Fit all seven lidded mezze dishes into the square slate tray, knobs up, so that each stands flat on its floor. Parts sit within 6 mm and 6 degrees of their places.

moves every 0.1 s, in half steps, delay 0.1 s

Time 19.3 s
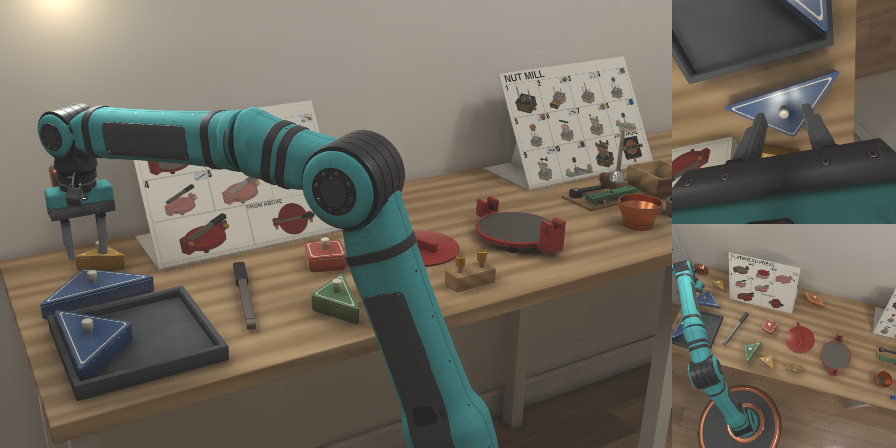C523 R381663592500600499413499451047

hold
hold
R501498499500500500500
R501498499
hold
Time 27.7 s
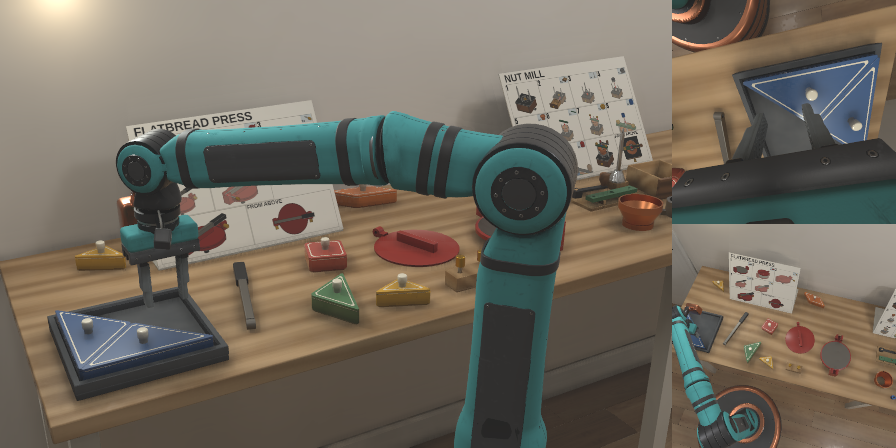C523 R432658544499600500413499450047

R622494573501498499500
R622496573501496499500
R623498571
R623498571
R623500571501498499500
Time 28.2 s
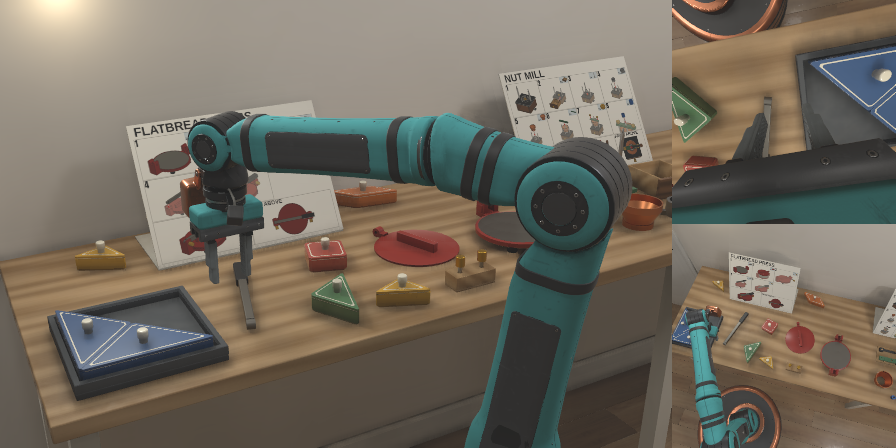C523 R456657559499600499414499448047

R622500573501498499500
R622504573501496499500
R622510573
R617522571503496497500
R609534565
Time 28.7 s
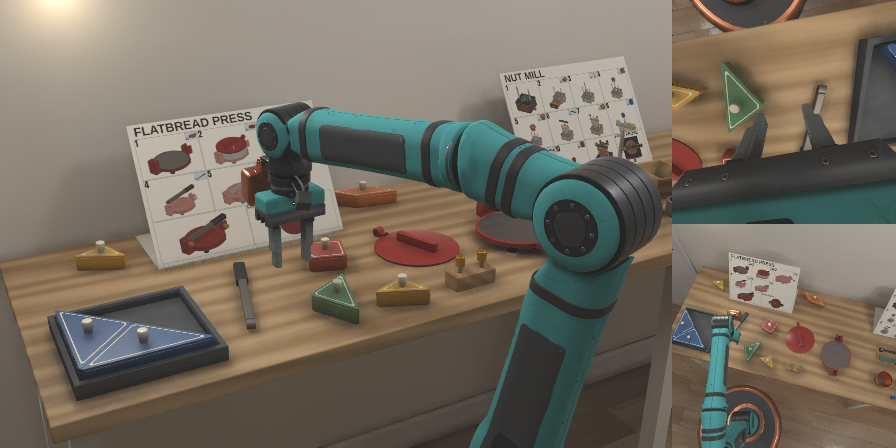C523 R481657574499600499415498447047

R586548549
R558554533501498499500
R532544517
hold
hold
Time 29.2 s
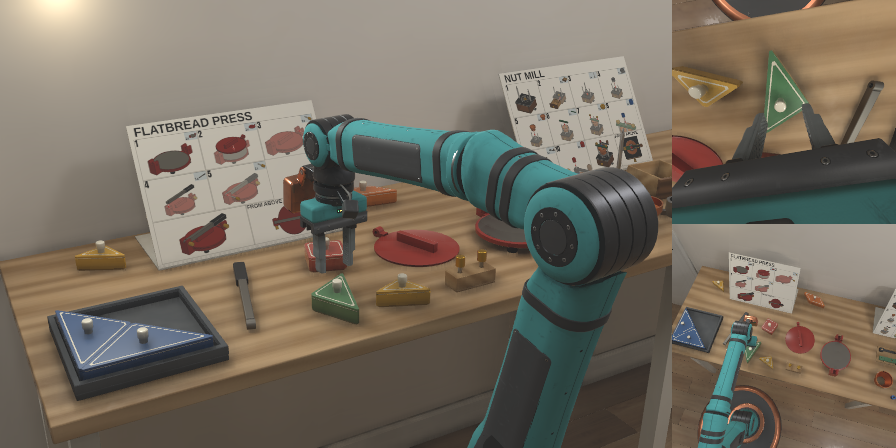C523 R495667583499600499416499445047

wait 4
R499500499
hold
hold
R499498499
hold
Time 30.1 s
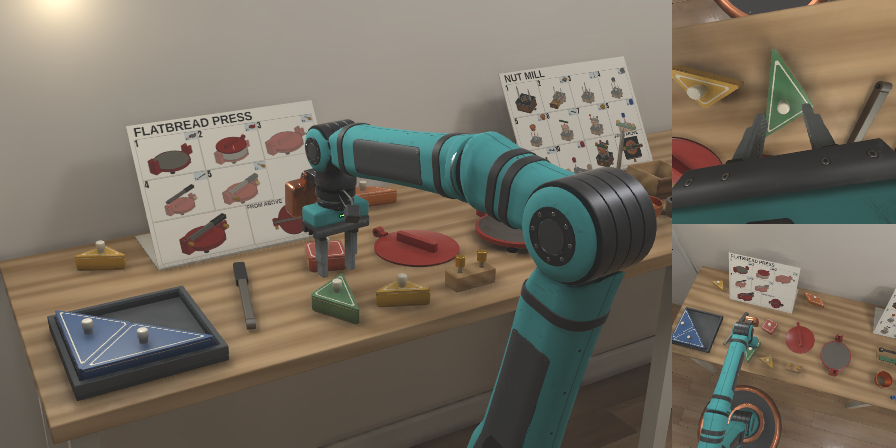C523 R495667583500600500416500445047

hold
R500520497
R501538499
R501550499
R501546499
R500530497
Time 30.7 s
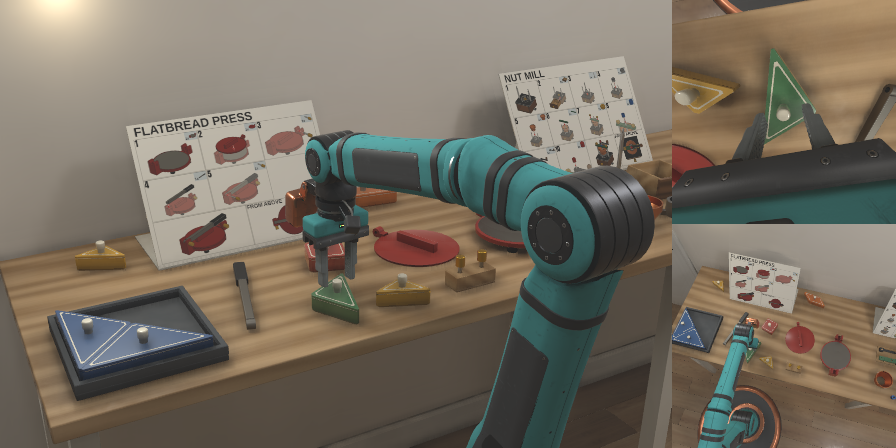C523 R495674583500600500416500445047

R500516497
hold
R499500499501500499460
R500498500500500500460
R500498497500500500466
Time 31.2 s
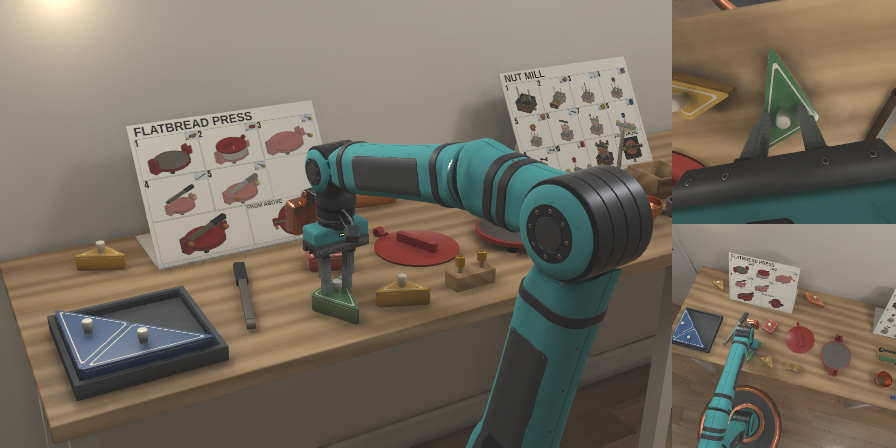C523 R495676583500600500416500445018

hold
hold
hold
R501466499
R499434499500502500500
R493398498500518500500
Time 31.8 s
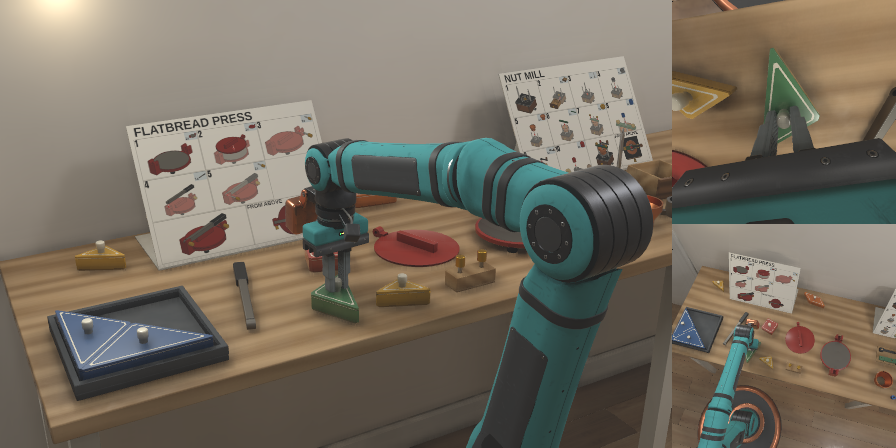C523 R495673583500600500416500446017

R480384496500538500500
R452392495500560500500
R424410491500574500500
R398438490500580500500
R384458487500584500500
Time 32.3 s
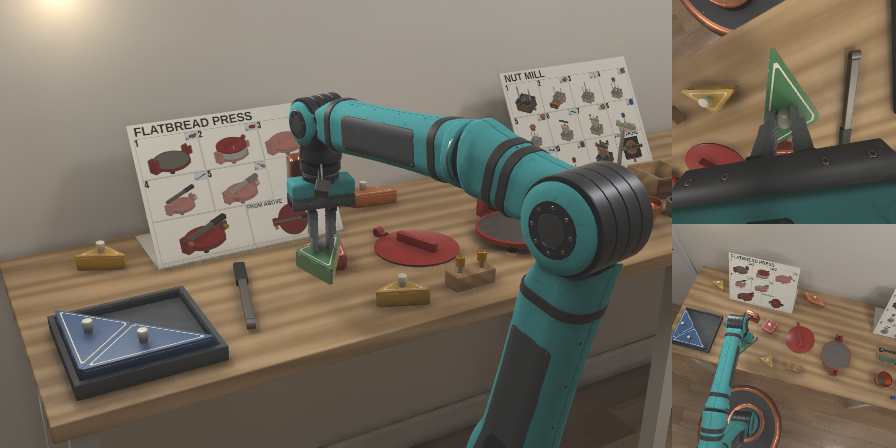C523 R484653582500600500402500482017

R376476487500586500500
R373488486500586500500
R372494485500586500500
R372496485500586500500
R373498486499586501500
